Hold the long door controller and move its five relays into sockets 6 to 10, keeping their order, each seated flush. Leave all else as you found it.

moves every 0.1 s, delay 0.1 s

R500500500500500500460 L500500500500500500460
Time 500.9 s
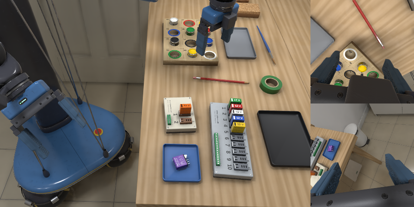C550 R452630331561567458423538449094e351605401 L544632417500600500420500440094e474598447

R505498502501500499460 L500497496499501500460
R513495504503500498460 L501494491497503500460
R526490507507499497500 L503488481493506500460
R540485512511498496460 L504482470490510500466
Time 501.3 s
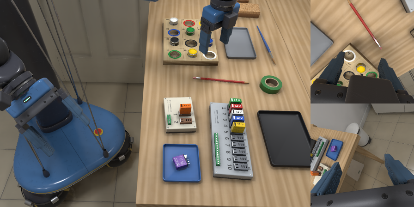C550 R456628332563567460424542450084e352605399 L544631414500600497418498443067e475598447

R550481514513498495460 L505479463489512500500
R554480515514498494460 L506477460488512500500
R554480516514498494460 L506477459488513499500
R554481517514498494466 L505477459489513498500
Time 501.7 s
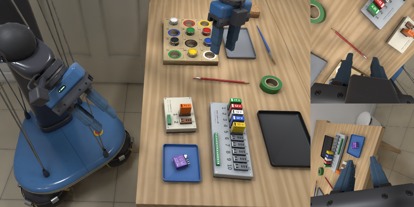C550 R478620339569568475429557458027e368604390 L547621397498598480409490460040e481595443

R555482517515498494500 L505479459490512497500
R555483516515498494500 L505480457491512497500
R556485516514498494500 L506482456492512496500
R556488516514498494500 L506484456493512496500
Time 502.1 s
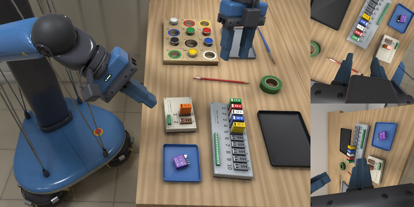C550 R503613346575565492436571471000e386599383 L549612378497594466403490480040e487589436

R557489517515498494500 L506485456494512496500
R557490517515498494500 L506486455495512495500
R553491515514498495500 L505488458496511495500
R546492513512498495500 L505490463497509495500
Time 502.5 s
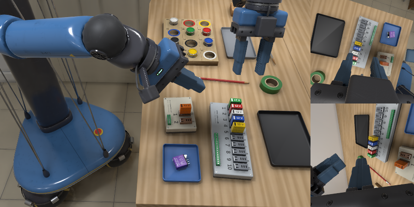C550 R528608353581558509443581486000e405589378 L552606358496591460400495499040e492582427

R534494510509498496500 L504492472498507496500
R522496506506499498500 L502495482499505498500
R511497503503500499500 L501497492
L499498498
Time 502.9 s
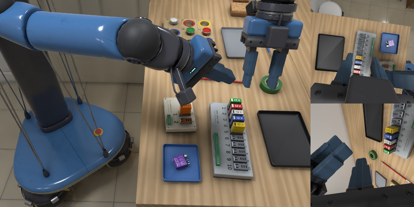C550 R542606357583553518447584495000e418577374 L553603347496591458400499508040e496575419

L499499500500500499500
hold
hold
R500503500 L500502500
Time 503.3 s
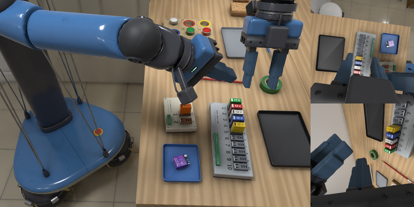C550 R542606358583553518447585495000e418577374 L553603347497591458400500509040e496574419

R500508500e500508500 L500507501e500508500
R500514500e500516500 L500514501e500516500
R500520500e500521500 L500521500e500521500
R500525500e500521500 L500525499e499522501
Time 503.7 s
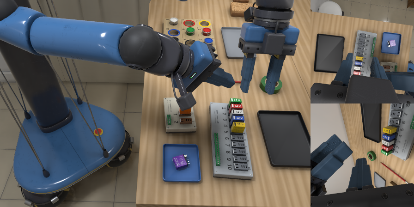C550 R542611357583553518447585495000e418580374 L553608347497591458400500509040e495578419

R500525500e500521500 L500525500e499521501
R500522500e500520500 L500522500e500521501
R500519500e500520500 L500519501e500520500
R499519500e500521500 L499518501e500520500
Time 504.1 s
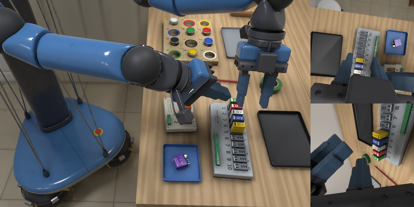C550 R542622357583553518447585495000e418589374 L553619347497591458400500509040e495588419

R499519500e500521500 L499519500e500520500
R500519500e500520500 L500520500e500520500
R500520500e500520500 L500520500e500520500
R500519500e500520500 L500519500e500520500
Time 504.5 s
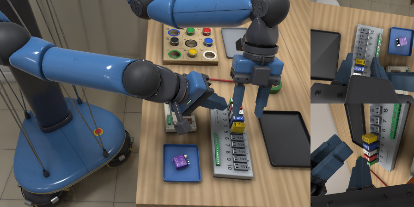C550 R542630357583553518447585495000e418598374 L553628347497591458400500509040e495597419

R500515500e500521500 L500515500e501519499
R500508500e500515500 L500507500e502513499
hold
hold
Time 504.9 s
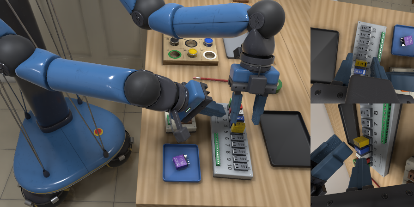C550 R542636357583553518447585495000e418607374 L553633347497591458400500508040e496605419

hold
L499501501
hold
R502506500 L500501500
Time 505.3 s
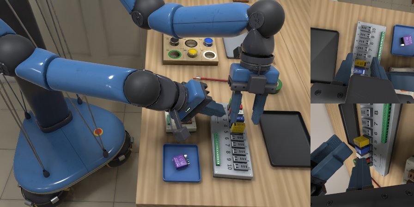C550 R542636357583553518447585495000e418607374 L553633347497591458400500509040e496604419

R505517500 L500502500
R506523500 L499503500
R504523500 L499505500
R501519500 L499506500
